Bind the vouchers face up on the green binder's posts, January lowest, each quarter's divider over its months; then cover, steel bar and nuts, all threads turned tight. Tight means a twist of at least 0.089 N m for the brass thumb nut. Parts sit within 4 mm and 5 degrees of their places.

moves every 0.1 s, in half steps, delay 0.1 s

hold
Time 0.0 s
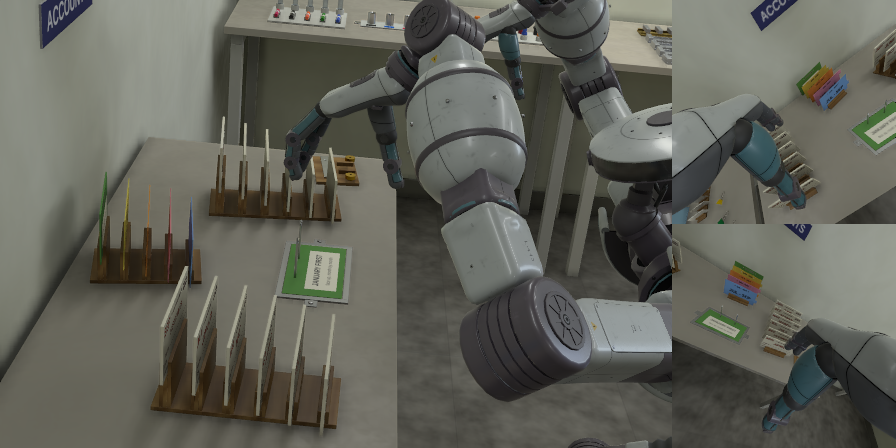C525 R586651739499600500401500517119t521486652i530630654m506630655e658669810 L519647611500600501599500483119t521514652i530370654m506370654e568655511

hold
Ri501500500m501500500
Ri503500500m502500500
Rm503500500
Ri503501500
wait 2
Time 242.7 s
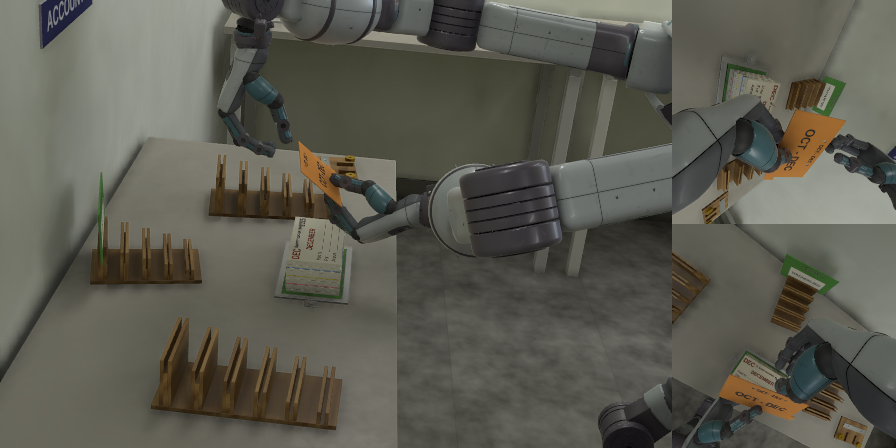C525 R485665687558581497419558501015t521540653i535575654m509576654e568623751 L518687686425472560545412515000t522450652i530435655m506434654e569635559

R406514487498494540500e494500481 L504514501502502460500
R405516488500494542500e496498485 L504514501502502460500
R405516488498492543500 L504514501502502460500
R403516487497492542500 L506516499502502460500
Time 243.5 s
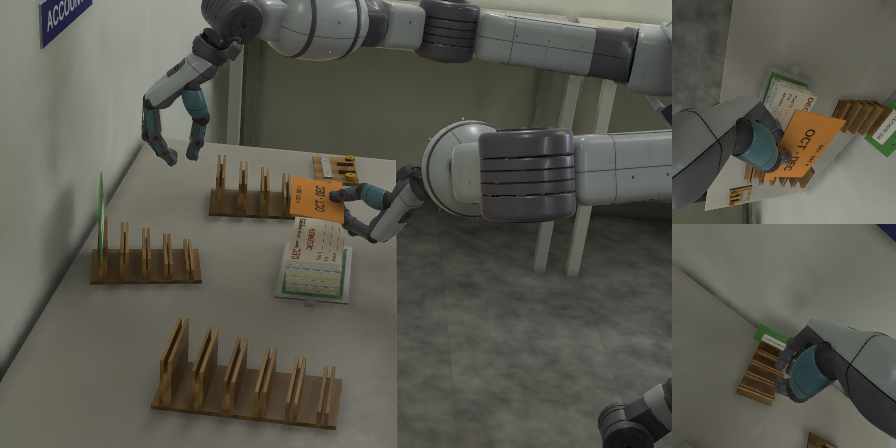C525 R445671682509600498401509491015t522541653i534575655m509576654e565627741 L520694686422512562492401510000t522450652i530435655m506434654e571620555

R405520488498494540500 L503512500502502462500
R406526487498492540500 L501514498501500464500
R411530487498492540500 L501512498501500468500
R425538491498494533500 L497508500502502477500
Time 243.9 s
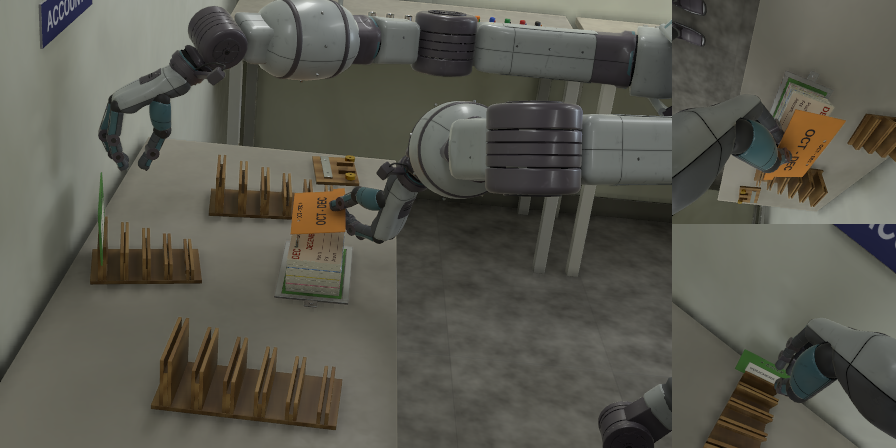C525 R425675680483599497402483486015t522541653i534575655m509576654e564633732 L521697686427529562469405508000t522450652i530435655m506434654e572612556

R446548493499498526500 L500506500501502486500
R471542496
R488532499501500508500
R497514500 L500500500
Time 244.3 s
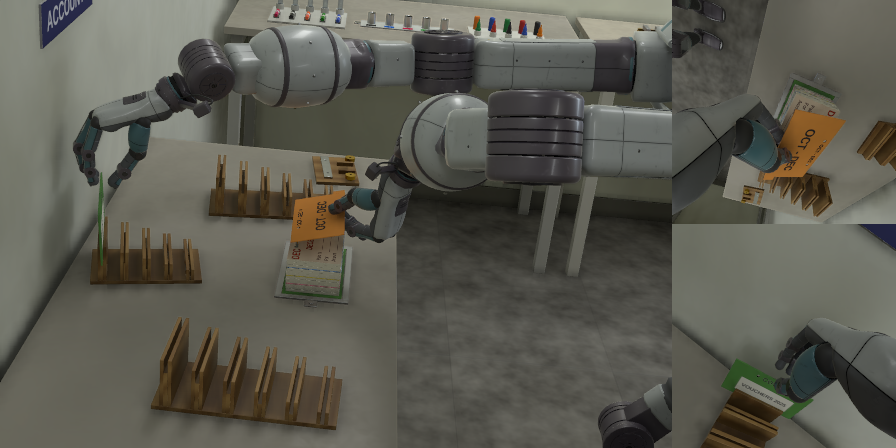C525 R417682679472596496405472485015t522541653i534575655m509576654e564638726 L521698686430533563463407507000t522450652i530435655m506434654e572610556

R500508500
R500502500499500502500
hold
hold
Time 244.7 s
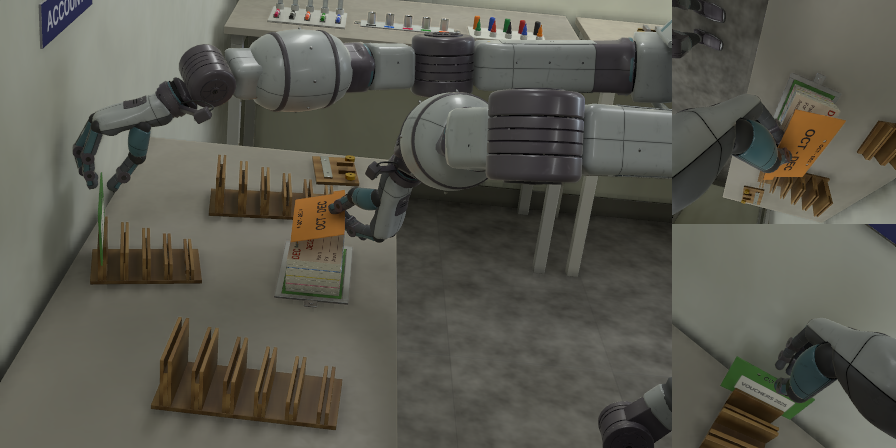C525 R417683679471596496405471485015t522541653i534575655m509576654e564639727 L521698686430533563463407508000t522450652i530435655m506434654e572610556

R496508499501500496500 L498504499499502494500
R493514500500500493500 L498506496498502489500
R492524497 L496510495497504483500
R496530499501500496500 L496514495497504483500
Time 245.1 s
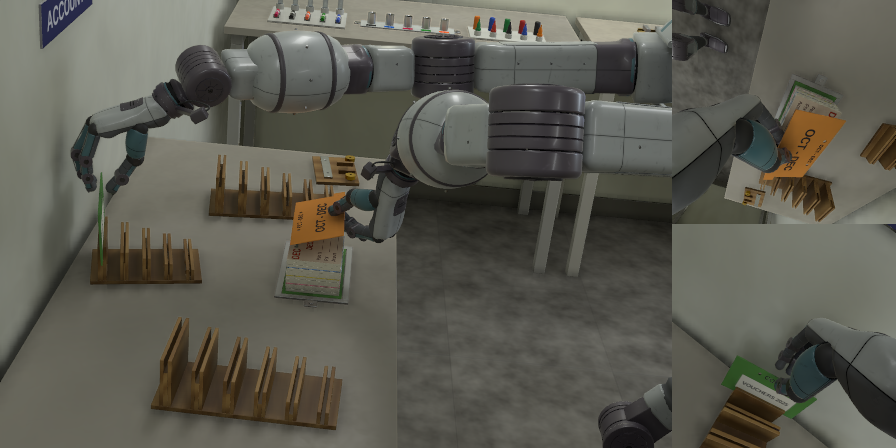C525 R416685679474597496405474485015t522541653i534575655m509576654e564639720 L520700685433538564457410509000t522450652i530435655m506434654e572609557

R497532500 L496514499498504489500e496494512
R499526502 L496514502499502494500e496500509
R500518500 L498512503e496500509
L498510506e496502505
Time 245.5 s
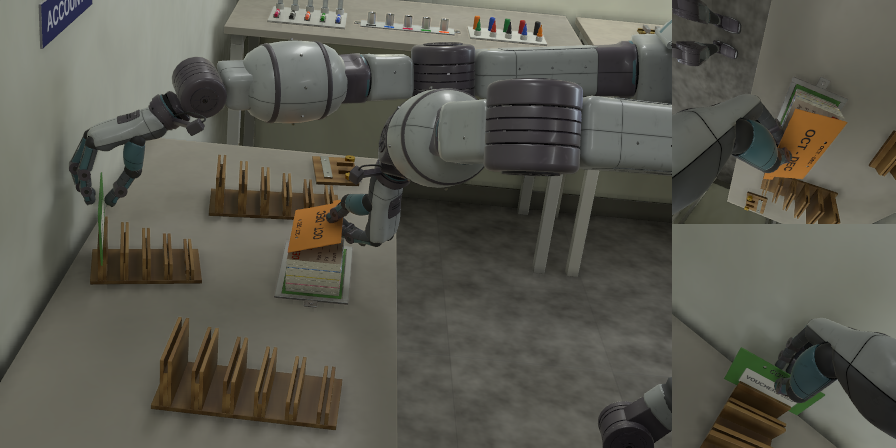C525 R416691679475597496404475485015t522541653i534575655m509576654e564641717 L520703685436542564452413510000t522450652i530435655m506434654e571608558

L496508505
L496506505
L500504500
L502504497
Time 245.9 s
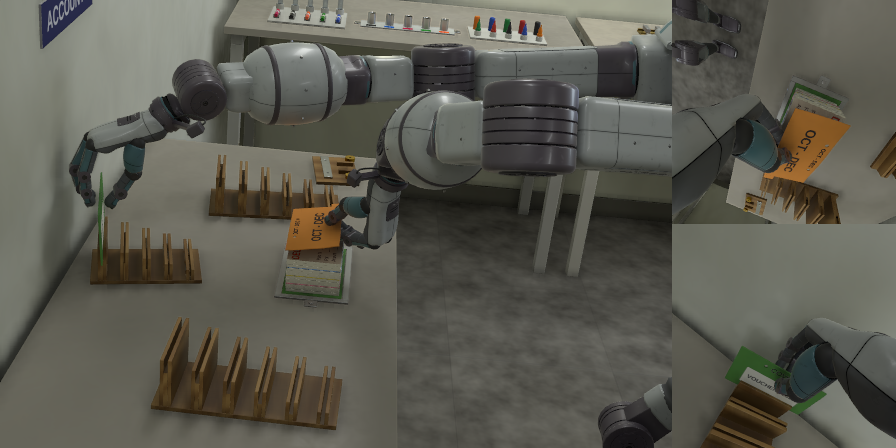C525 R416691679475597496404475485015t522541653i534575655m509576654e564641717 L519704686436542564452413510000t522450652i530435655m506434654e570609560

hold
hold
hold
R496500499501500496500i500498500m500499500 L503500500
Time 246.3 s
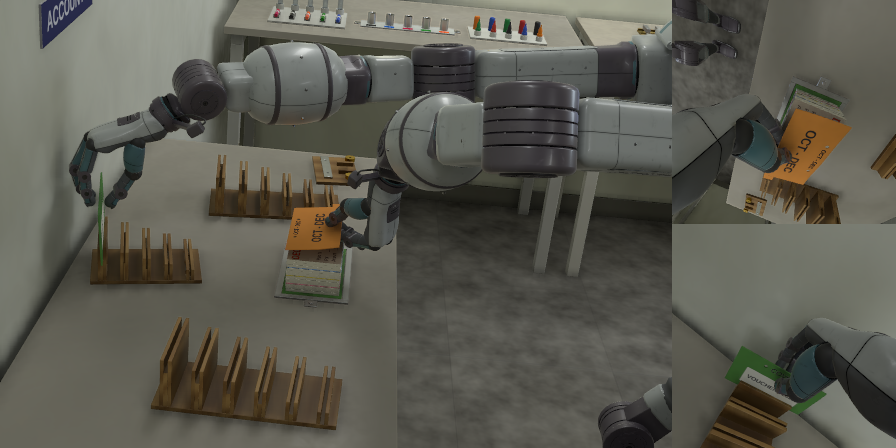C525 R416691679475597496404475485015t522541653i534575655m509576654e564641717 L520704686436542564452413510000t522450652i530435655m506434654e571609559

R496500499501500491500t500503500i500495500m500496500
R499500494i500494500e503474411 L504500498
R504502495502500497500t500503500i500494499m500495500e503482441 L504500495
R503504502t500503500i500494499m500495500e500496476 L505500496
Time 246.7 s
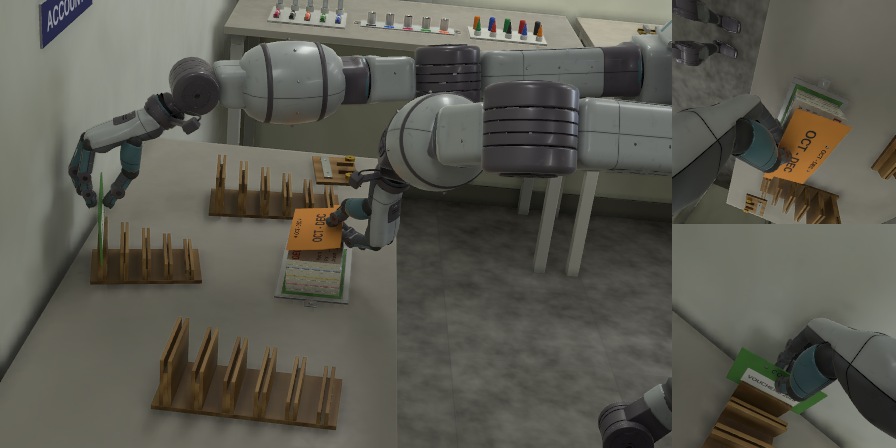C525 R416691678479598497403479485007t522543653i534569655m509572654e564637702 L520704685436542565452413510000t522450652i530435655m506434654e571609559

R502504501501500498500t500503500i500495500m500495500e500500497 L504502501
Rt500503500m500495500e500502510 L503500500
R500500500t500499500i499500500m501500500 L502500501
Rt501512496i498494497m500495497
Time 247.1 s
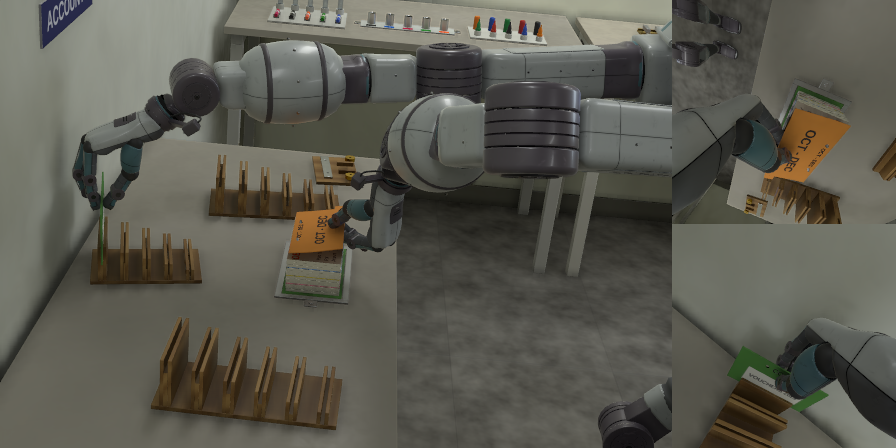C525 R416691679480598498403480485001t522545653i534566655m509567655e564637702 L521704685436542564452413510000t522450652i530435655m506434654e571609558

R500494500t503526489i497488494m499489493 L499500502
R500484500t504535484i496483492m498485491e499498522
R500470500m498486492e499494539 L496500502
R500454503i496483492m498486492 L494500501
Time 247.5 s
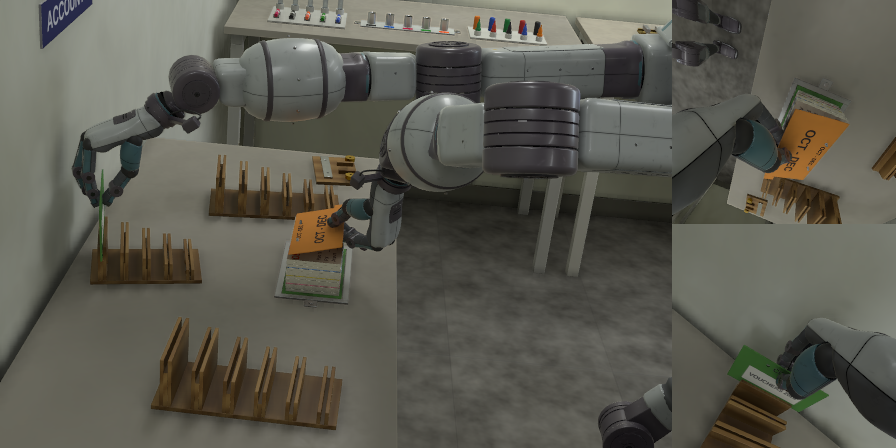C525 R416689678480598497403480485000t522548652i533565654m510566653e564637706 L521704686436542564452413510000t522450652i530435655m506434654e571609559

R500442503
R503448500 L498500499
R503464500
R502484501
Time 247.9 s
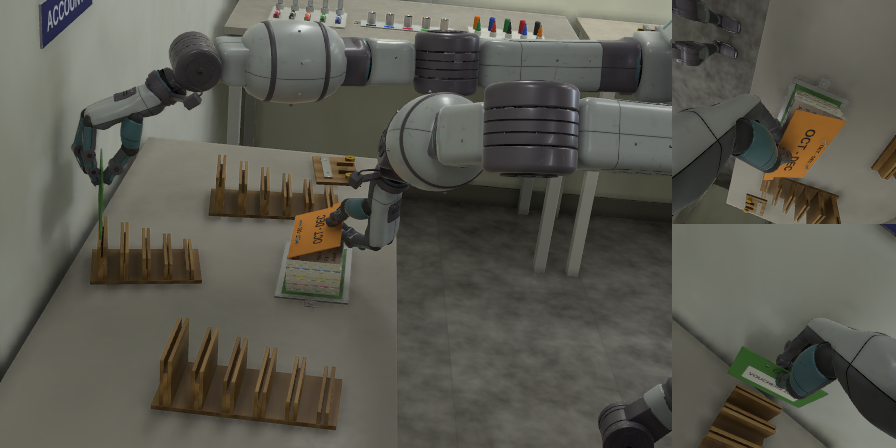C525 R417679679480598497403480485000t522548652i535564654m512565653e563633711 L520704686436542564452413510000t522450652i530435655m506434654e571609559

hold
hold
hold
Lt506466484i498527487
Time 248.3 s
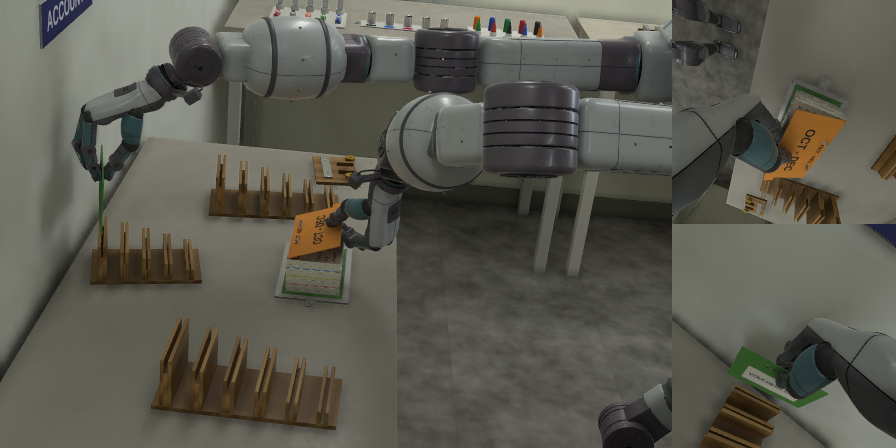C525 R416679679480598497403480485000t522548652i535564654m512565653e563633711 L520704686436542564452413510000t522450652i530435655m506434654e571609559

R507498500500500497500 Lt503482493i499514494m500506497
R519496501500502493500 L500500500499502502500t499500500i500500499m500501500
R543492506501504486500 Lt500501500i500499500m500499500
R572488510499504477500 L499502502500500500500i500499500
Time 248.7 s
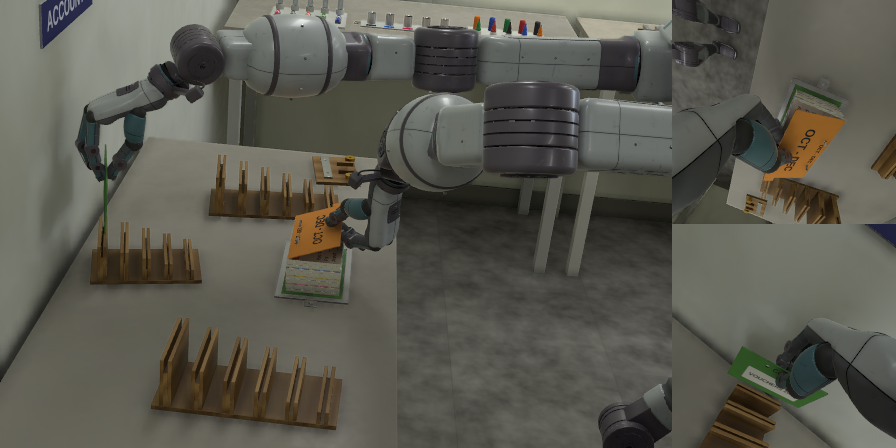C525 R420678679484599498402484486000t522548652i535564654m512565653e563633719 L520704685437542565453412511000t521453653i530434655m506433654e571609559

R596486514501506468500 Lm500498500
R607486515501506464500 L502500501t500500499i500500499
R611488511501508461500 L508500499t500504500i500495500m500495500
R611488511501508461500 L520500497t500510500i500488499m500491500
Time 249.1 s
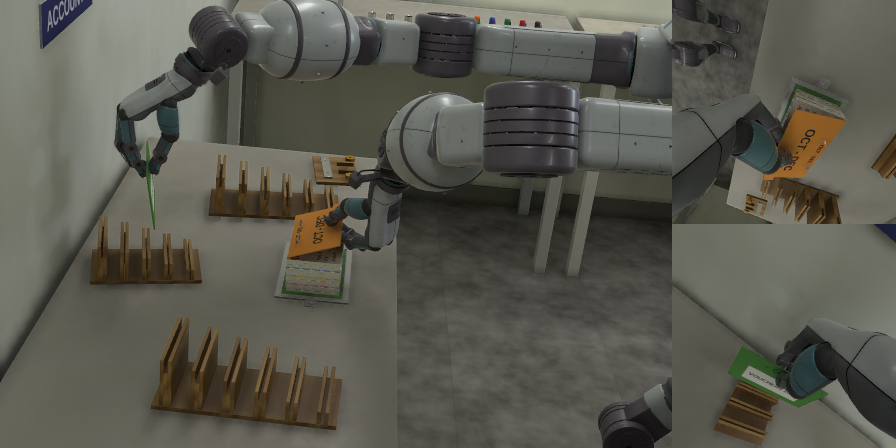C525 R441676682506600499401505491000t522548652i535564654m512565653e565631738 L520704686436542565453413511002t521454653i530432655m506430654e571609559

R611488511499508460500e509486549 L527500497t500512500i500486499m500490500
R611488513500506458500e513480547 L530500499t500507500i500491500
R613488514500506458500t505533485i495484493m495485493 L528508498
R611490513502506460500 L523520499i499496501
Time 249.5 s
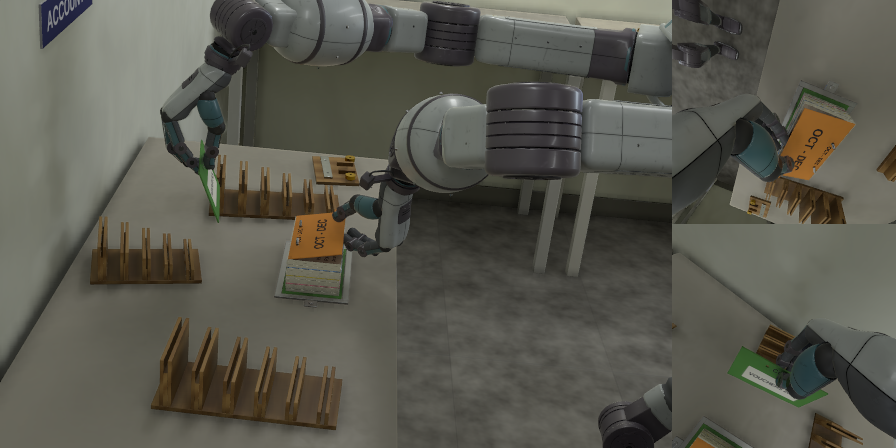C525 R465675684530595498405530496000t522548652i535564654m510566653e568629749 L526705685436542565453413511022t521464653i530422654m506421654e571610557

R608490514502508460500 L518522498i499496501
R609492512500508458500 L518518498i500499500
R607490513499508460500m502487492e513500534 L521504498i500501500
R603490510500506463500 L523488499501500506500
